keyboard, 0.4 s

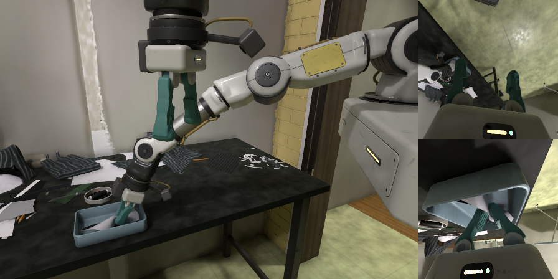R -217 378 530, -41 90 -15, 42 4 -91, 2. L -36 75 306, 0 100 0, -31 0 -95, 72. Camera 405, 1 30 95, 100 -2 0

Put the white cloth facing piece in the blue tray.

R> z26
